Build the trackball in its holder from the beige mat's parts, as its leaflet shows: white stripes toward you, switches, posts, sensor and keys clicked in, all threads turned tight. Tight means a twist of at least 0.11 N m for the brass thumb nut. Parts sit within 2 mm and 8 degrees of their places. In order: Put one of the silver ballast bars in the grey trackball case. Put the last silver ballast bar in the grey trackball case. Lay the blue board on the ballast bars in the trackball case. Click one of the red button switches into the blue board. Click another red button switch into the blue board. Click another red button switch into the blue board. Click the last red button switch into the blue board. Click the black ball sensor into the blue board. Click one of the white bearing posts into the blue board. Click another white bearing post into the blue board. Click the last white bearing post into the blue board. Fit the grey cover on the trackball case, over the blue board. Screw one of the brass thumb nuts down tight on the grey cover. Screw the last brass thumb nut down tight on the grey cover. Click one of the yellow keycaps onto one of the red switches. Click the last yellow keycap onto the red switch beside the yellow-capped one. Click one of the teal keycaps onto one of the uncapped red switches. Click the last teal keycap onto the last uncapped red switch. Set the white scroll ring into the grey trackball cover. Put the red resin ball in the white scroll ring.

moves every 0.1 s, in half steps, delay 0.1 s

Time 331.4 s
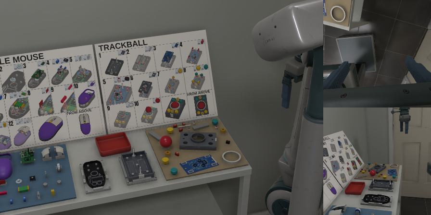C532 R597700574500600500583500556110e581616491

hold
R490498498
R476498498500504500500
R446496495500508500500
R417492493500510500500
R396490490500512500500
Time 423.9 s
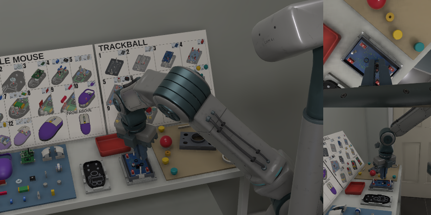C532 R483745569511598518586500449007e509643489

R501504501
hold
hold
R500504500
R501510499
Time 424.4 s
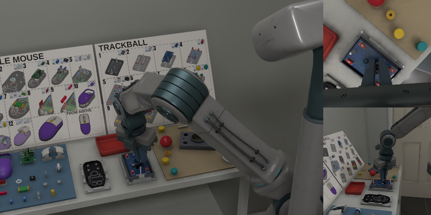C532 R483747569511598518586500448007e508643490

R501512499
R500508500
R500506500
hold
hold
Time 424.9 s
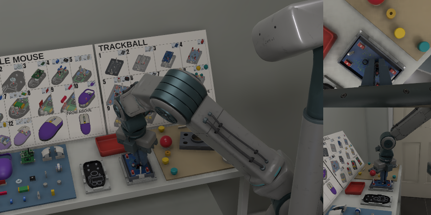C532 R483749569511598518586500449007e507644490

hold
R499502499
R497502497499500501500
R496502496491500505500
R499502496484500509500
R499502496478500512500
R499502499478500512500
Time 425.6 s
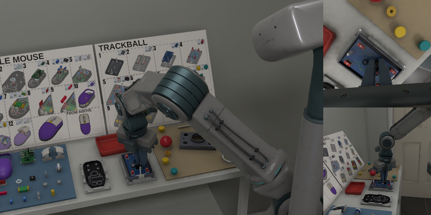C532 R483749568508599513586500448007e509643493

R500502500483500511500
R501502501488500508500
hold
hold
hold
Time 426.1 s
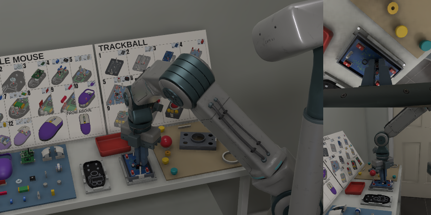C532 R483749568500600500586500448007e512641501

R500506500
R500510500
R500512500
R500514500499500499500
R500516500
hold
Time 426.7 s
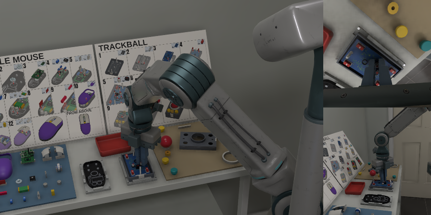C532 R483749568500600500586500448007e512641501

hold
R500506500
R500502500500500500510
R500500500500500500506
R500500500
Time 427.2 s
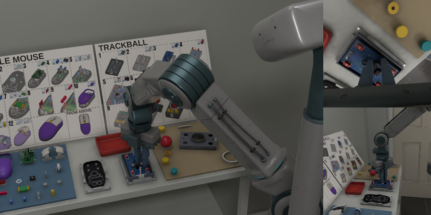C532 R483750568500600500586500448017e512641501

hold
R500498500
R500486500
R504472504500498500500
R525466521500492500500
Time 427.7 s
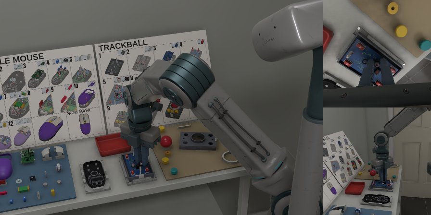C532 R483748568500600500586500449013e512641501

R548470540500484500500
R567482558500478500500
R577494565500476500505
R581500570500474500500e522498550
R582500568500472500500
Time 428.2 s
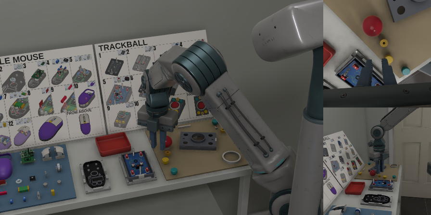C532 R497743581500600500593500463018e519637508

R582500568500472500500
R581500570500474500500
R582500571500474500500
R581500570500472500500
R582500568500474500500
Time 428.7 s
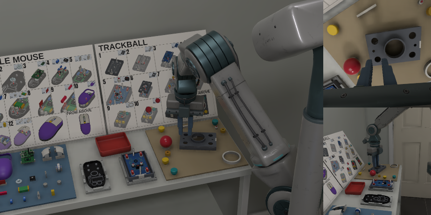C532 R519743598500600500599500487018e526638522

R581498567500474500500
R580500565500474500500e529516552
R575502564500476500500e528520551
R560510553501480499500e522520545
R547516539501484499500e518518538
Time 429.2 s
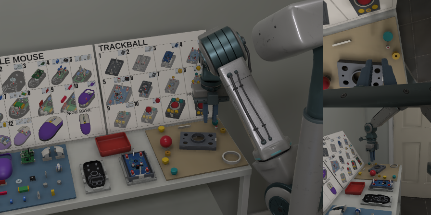C532 R539743615500600499599500510018e535641537

R525520521e509514524
R510520507501498501500e501510513
R500512500e498506504
Re499502501
R500500500500500500500
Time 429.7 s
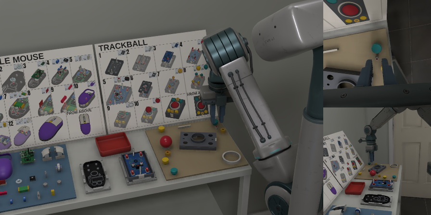C532 R544747619500600500599500516018e537645542

hold
hold
R500508500
R500518500
R500528500
R500532500
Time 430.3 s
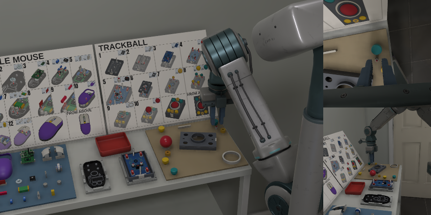C532 R544750619500600500599500516018e537645543

R500528500
R500520500
hold
hold
R500498500
R500492500
